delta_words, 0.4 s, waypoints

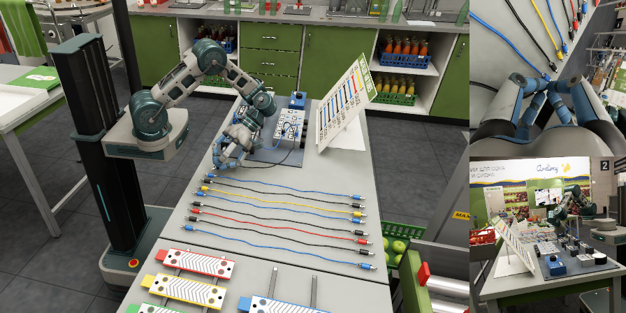R -61 691 916, -63 65 -43, -78 -54 32, 8, tips 0 -17 155, 11 0 152, 0 10 152, -20 0 156. Base. Camera 1584, 0 59 81, 100 1 0

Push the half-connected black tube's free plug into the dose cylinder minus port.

R right 0 tipaway 0 open 1t500502500i503500502m500503502r506500498 B500500500
